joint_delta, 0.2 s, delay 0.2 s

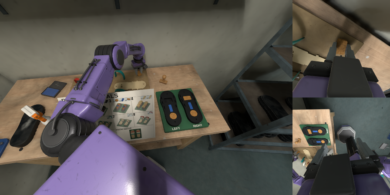R joints 156 50 57 97 80 136 -151, 420 -259 449, 0 0 -100, -62 -78 0, 94. L joints 103 24 5 43 1 -64 63, 637 471 36, 6 9 -99, 87 -50 1, 31. Torso joints 824. Base. Head 34 55. Camera 110 41 649, 47 32 -82, 56 -83 0

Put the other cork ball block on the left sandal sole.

R499500500500500498501500 L635446458694479552696494 B500500500 E500500
